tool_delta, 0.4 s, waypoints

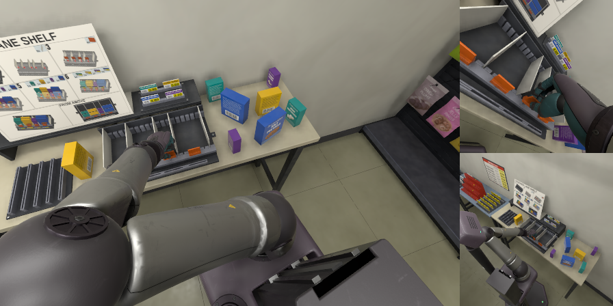R -215 635 379, 22 96 15, -32 -7 95, 0, tips 15 39 125, 24 54 125, 6 54 125, -10 43 56, -22 42 51. Base. Camera 694, 0 86 52, 100 0 0

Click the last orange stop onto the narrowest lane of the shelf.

R506499519497500501499t501508498i499496499m500496498r499500500l500500500 B500500500
